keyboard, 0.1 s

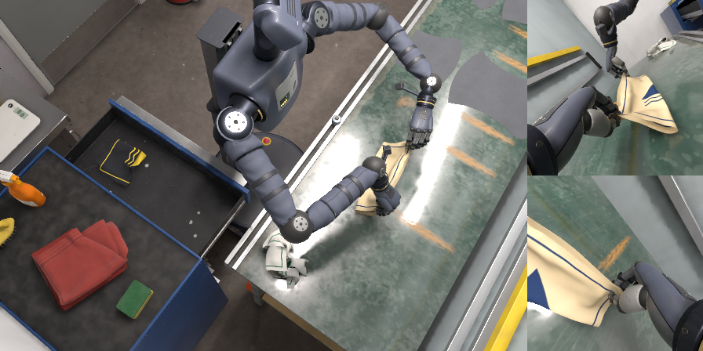R 372 1496 514, -19 98 -2, 87 16 -47, 0, tips 16 44 122, 22 57 126, 4 55 124, -13 50 122, -28 52 109. L 497 1494 737, -11 87 -49, 28 50 82, 0, tips 15 -47 121, 21 -58 126, 4 -56 125, -12 -51 122, -27 -53 109. Base. Camera 1581, -1 92 38, 100 2 0

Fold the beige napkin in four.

R> d6 f7 s4 i1 j1 L> d7 f7 s4
